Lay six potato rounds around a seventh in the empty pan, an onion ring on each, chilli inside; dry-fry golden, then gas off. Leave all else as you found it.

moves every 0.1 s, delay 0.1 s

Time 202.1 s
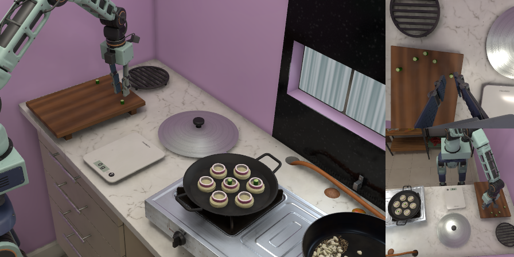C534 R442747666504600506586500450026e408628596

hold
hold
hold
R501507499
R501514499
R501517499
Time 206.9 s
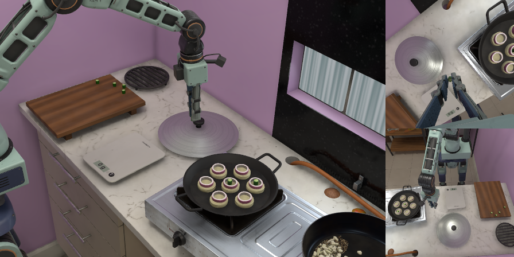C534 R507720587506600502531500405013e426617558

R534500459499510499500
R534500459500509500500
R534501459500508500500
R534502459500507499500
R533502462500507499500
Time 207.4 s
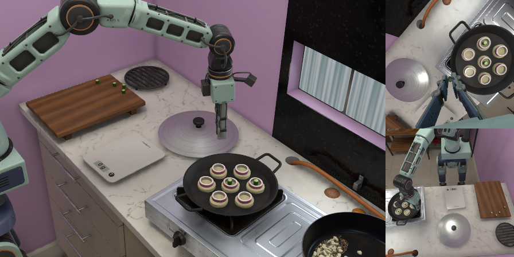C534 R526720564506600501513500401013e437627551

R528505467
R521509475500502499500
R513509485
R505507494
hold
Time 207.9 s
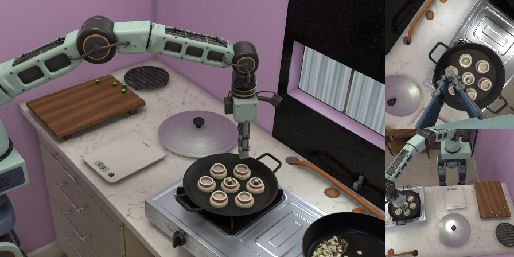C534 R538724548507600501506500400013e447641544

R500501500
hold
hold
hold
R500508500
R500516501
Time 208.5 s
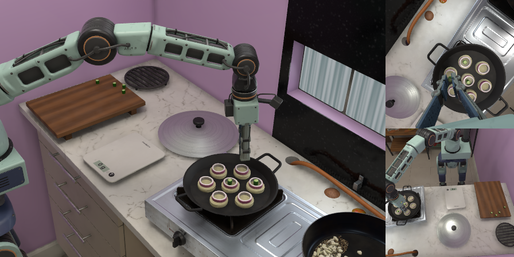C534 R539725548507600501506500400013e447641544

R500520501
R500517501
R500511500
R500506500500500500507
R500503500
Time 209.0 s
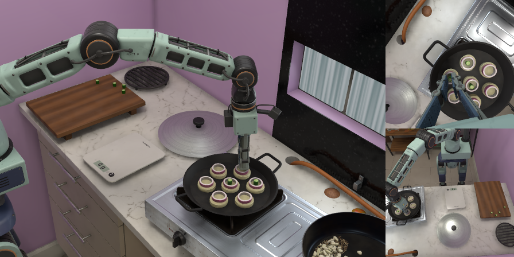C534 R539733548507600501506500400013e448644544

hold
hold
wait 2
R500490500
R498481502
R490475512
